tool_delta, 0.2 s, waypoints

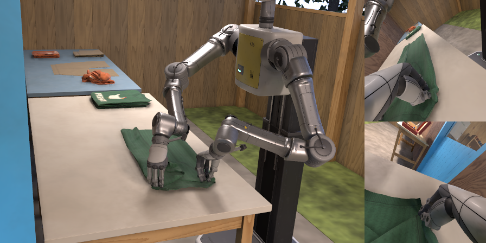R -48 732 1432, 0 100 -2, -17 -2 -98, 0, tips 18 48 131, 26 53 135, 6 50 135, -11 51 131. L 139 730 1499, -1 100 2, 50 2 -86, 0, tips 18 -47 134, 21 -61 135, 7 -58 135, -11 -53 132. Base. Camera 749, 2 32 95, 100 -5 0

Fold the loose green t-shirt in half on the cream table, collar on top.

R500500504500500500500t503529484i493478489m499490494r500500500 L500501502500500499500t505463479i500523490m499512494 B500500500
